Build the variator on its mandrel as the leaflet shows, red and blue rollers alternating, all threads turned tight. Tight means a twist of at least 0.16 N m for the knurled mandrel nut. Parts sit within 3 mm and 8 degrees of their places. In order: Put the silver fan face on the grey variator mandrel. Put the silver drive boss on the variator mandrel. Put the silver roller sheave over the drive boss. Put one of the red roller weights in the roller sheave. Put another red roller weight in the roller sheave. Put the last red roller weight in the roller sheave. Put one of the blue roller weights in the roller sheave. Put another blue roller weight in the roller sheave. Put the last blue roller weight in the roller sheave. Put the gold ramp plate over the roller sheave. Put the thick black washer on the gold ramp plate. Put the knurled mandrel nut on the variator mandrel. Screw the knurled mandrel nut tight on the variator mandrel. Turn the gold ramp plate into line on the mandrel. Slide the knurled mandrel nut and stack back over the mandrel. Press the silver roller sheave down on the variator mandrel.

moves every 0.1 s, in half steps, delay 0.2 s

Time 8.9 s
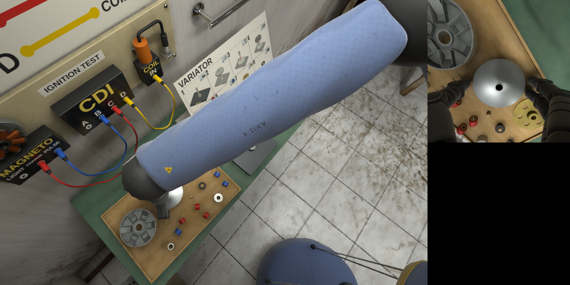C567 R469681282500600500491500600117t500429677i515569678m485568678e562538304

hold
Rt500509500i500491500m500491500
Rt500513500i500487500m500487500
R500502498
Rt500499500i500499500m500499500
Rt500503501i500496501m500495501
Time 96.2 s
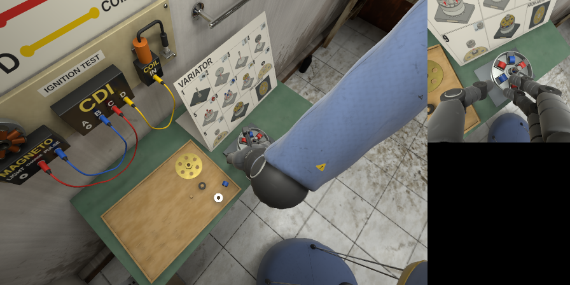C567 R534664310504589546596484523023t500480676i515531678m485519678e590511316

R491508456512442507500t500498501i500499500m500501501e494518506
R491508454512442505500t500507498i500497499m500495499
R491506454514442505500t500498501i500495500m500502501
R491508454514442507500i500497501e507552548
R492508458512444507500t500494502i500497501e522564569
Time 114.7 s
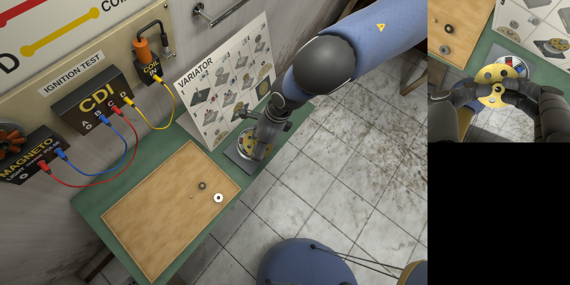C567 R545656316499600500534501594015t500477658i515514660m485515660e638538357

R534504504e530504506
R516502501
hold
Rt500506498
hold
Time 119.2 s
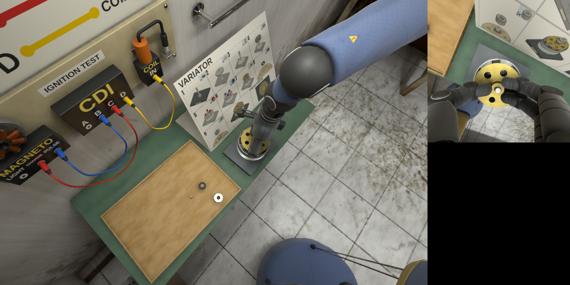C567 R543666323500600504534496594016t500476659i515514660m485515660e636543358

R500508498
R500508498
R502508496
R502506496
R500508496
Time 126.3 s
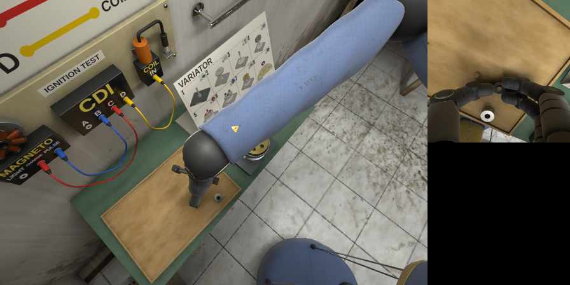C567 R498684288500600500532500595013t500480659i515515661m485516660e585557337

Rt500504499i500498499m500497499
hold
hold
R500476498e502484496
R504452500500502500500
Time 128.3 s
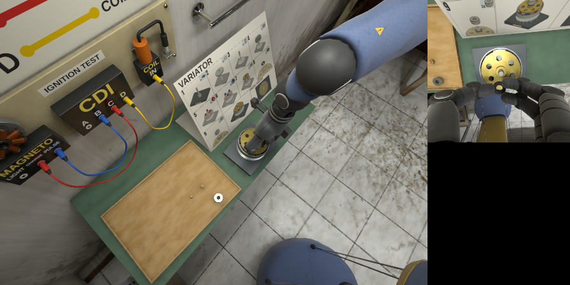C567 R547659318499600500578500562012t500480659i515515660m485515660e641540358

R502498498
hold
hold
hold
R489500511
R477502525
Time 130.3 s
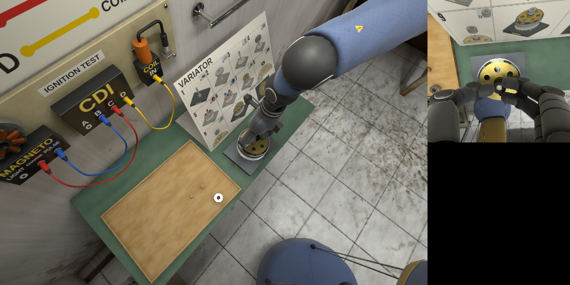C567 R543662323500600500578500562012t500480659i515515660m485515660e639543358

R500508498
R500508498
R500508498
R500508496
R500508496
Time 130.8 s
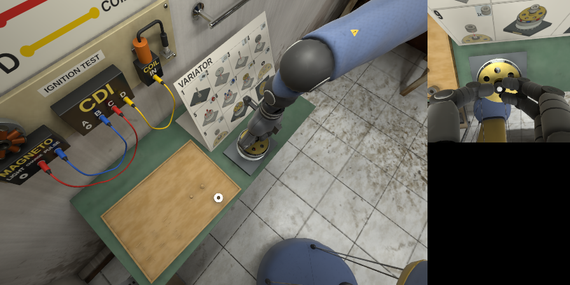C567 R543665323500600500578500562012t500480659i515515660m485515660e638544359

R500508498
R500508498
R500496498
hold
hold
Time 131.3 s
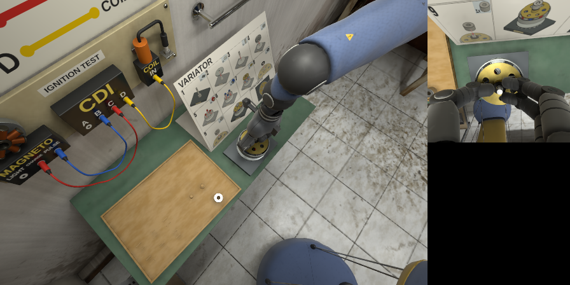C567 R543667323500600500578500562012t500481659i515515660m485515660e637545359

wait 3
Rt500502499
Rt500501500i500499500m500499500
Rt500499500i500501500m500501500
Rt500498500i500502500m500502500
Rt500496500i500504500m500504500
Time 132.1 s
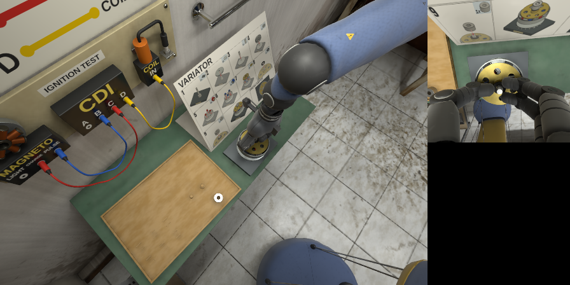C567 R543667323500600500578500562012t500480659i515515660m485515660e638545359

Rt500495500i500505500m500505500
Ri500507500m500506500
hold
Rm500503500
hold
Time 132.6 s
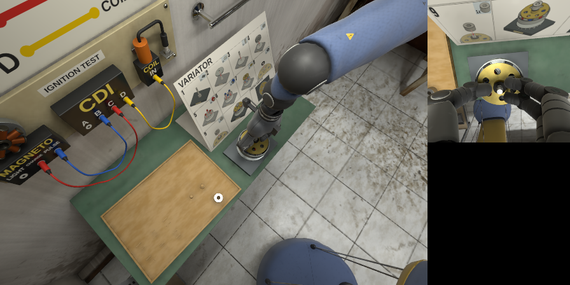C567 R543667323500600500578500562022t500476659i515520660m485521660e638545359

hold
hold
R500478496t500496500i500505500m500505500
R500460494502500502500
R493458482513494513500i500504500
R486468465523486525500
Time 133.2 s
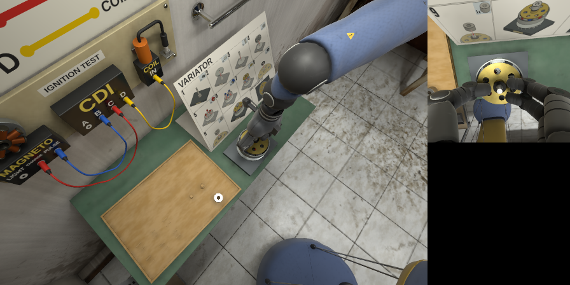C567 R543665323500600500578500562028t500474659i515524660m485524660e638545359

R473482445532482532500
R460496428532480534500e459486484
R447510411528480528500
R438518399519480521500
R434528396506484504500e383512459
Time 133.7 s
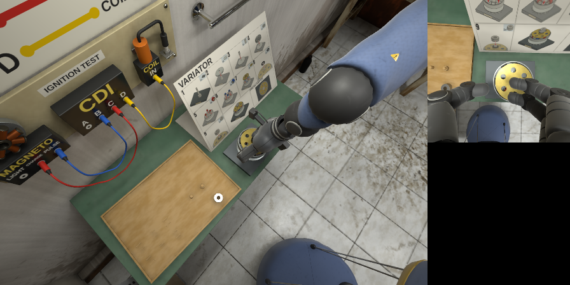C567 R536659313477595520570502572035t500471659i515528660m485528660e635539356

R434532402493488486500e389518458
R439536413480494471500e404524461
R448538427472498464500
R459530446474500467500
R470524460478500473500
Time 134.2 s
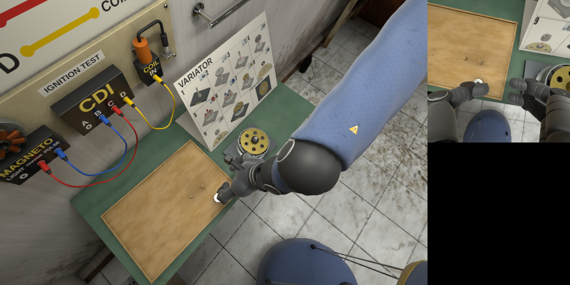C567 R519667288477596518560499580035t500471659i515528660m485528660e604541344

R482514473485500481500
R489506485491500488500
R495502490
hold
hold
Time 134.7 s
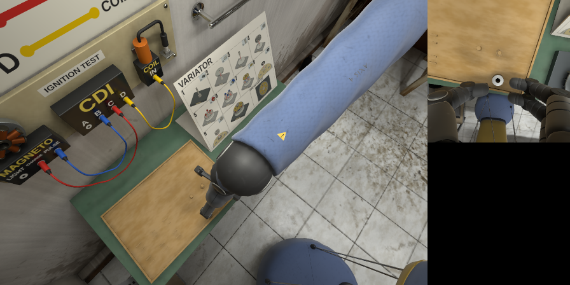C567 R512673278500600501560499580035t500471659i515528660m485528660e592548338

hold
hold
R500514498
R502532498
R502546498
R500548498
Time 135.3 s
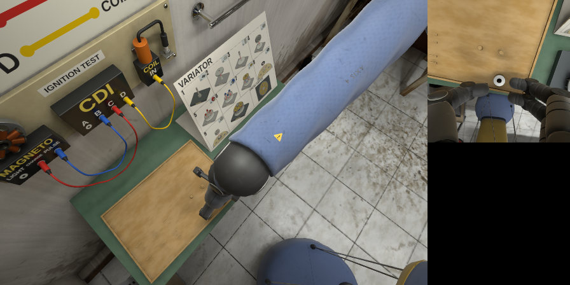C567 R512675277500600500560500580035t500471659i515528660m485528660e591549338

R502538498
R500522498
R500508496
R502502496
hold
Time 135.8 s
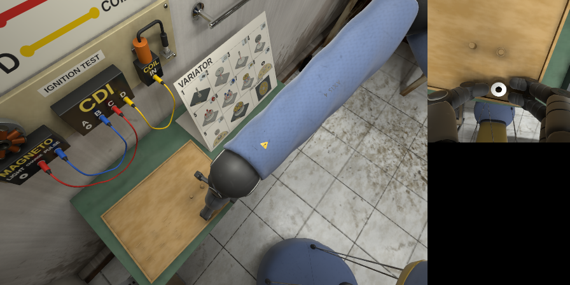C567 R512685278500600501560500580035t500471659i515528660m485528660e589556339

hold
Rt500506500i500496500m500495500
Rt500507500i500495500
Ri500495500m500495500
Ri500495500m500495500
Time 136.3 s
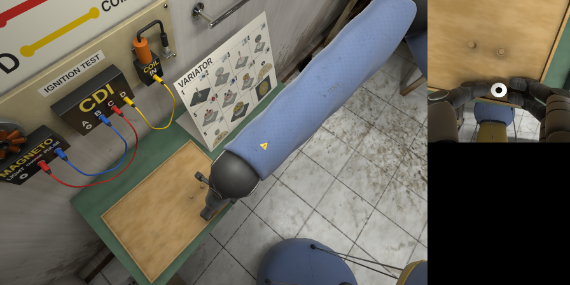C567 R512686278500600501560500580030t500474659i515527660m485526660e589557339

Ri500495500m500495500
Rt500497500i500498500m500498500
Rt500500498i500499499m500499499
Rt500503497i500498498m500498498
Rt500506497i500497498m500497498
hold
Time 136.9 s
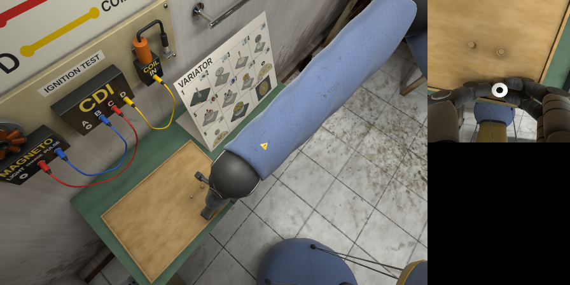C567 R512686278500600501560500580023t500475659i515521660m485521661e589557339

Rt500505499i500496499m500495499
hold
Ri500495498m500495498
R500492498t500505498m500494498e502494500
R500474498i500495498e506482500
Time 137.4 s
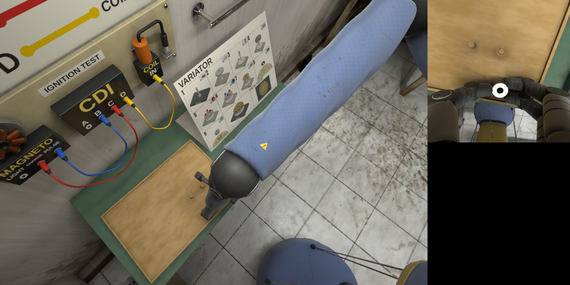C567 R512686278500600501560500580021t500478658i515521660m485521660e589557339

R502450500500496500500e514468501
R517420517500478500500
R532400538500458500500
R550402561500450500500
R565414578500448498500
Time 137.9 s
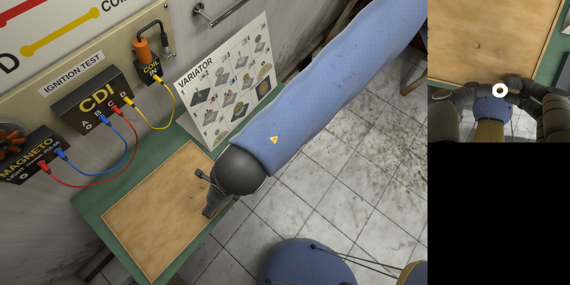C567 R513676279500600500554500584020t500478658i515521660m485520661e593549340

R573436590500448498500e610452538
R578456598502448498500e612464538
R582478603502450498500e614484540
R580496600502458498500e608502540
R571508588500472498500e592512533
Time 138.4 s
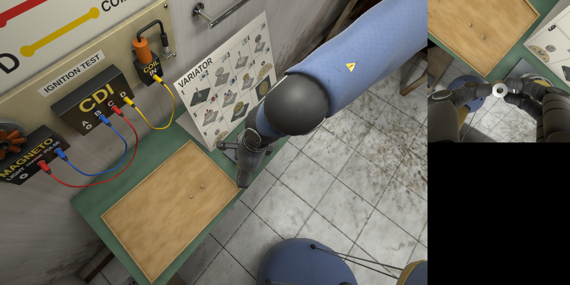C567 R529657298499600500514500599020t500478658i515521660m485520661e621534349

R556510571502486500500
R539510546502494500500
R523506525
R511500509
hold
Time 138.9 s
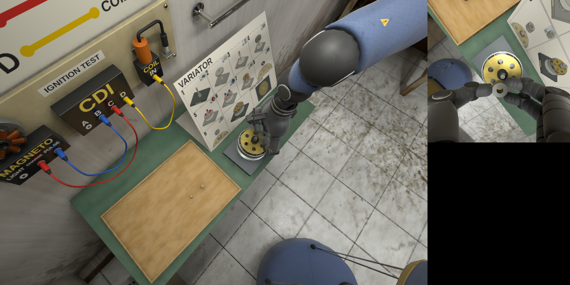C567 R548658322499600500485500599020t500478658i515521660m485520661e644536357

hold
hold
hold
R482502493506500498500
R465506488508500496500
R465512488508500496500
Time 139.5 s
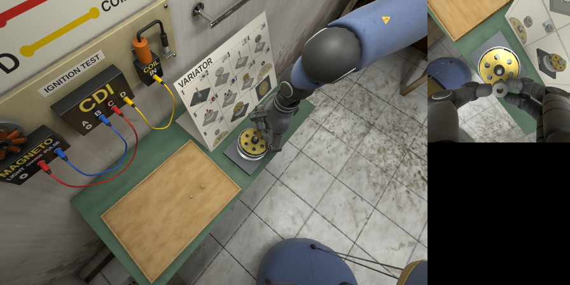C567 R550659324499600500485500599020t500478658i515521660m485520661e646536358

R481512491
R494506496t500505499i500495498m500494497
hold
hold
R500498496
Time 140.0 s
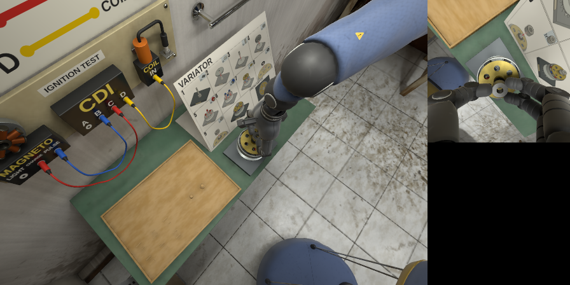C567 R543662323502600505485496599020t500478658i515521660m485520661e635536355

hold
hold
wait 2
R500496496
hold
hold
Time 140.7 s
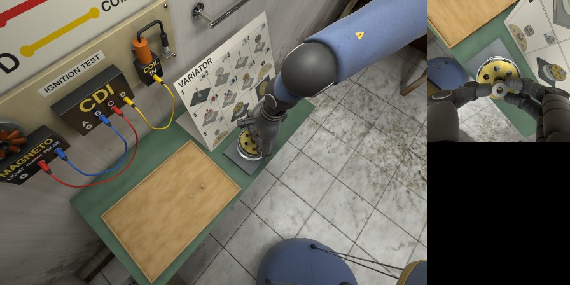C567 R543662323502600505485496599020t500478659i515521660m485520661e635536355

R500498496
R500502496
R500504498
R500506498
R500508498
R500506498
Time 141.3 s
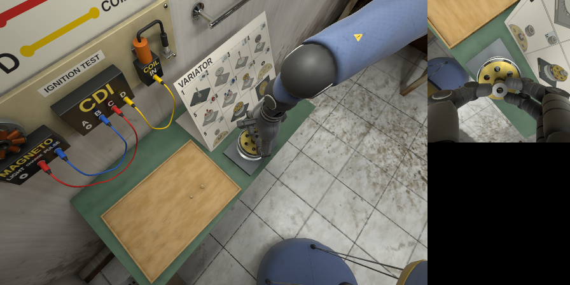C567 R543663322502600505485496599020t500478659i515520660m485520661e635536355

R500504496
R500496496
hold
hold
hold
hold
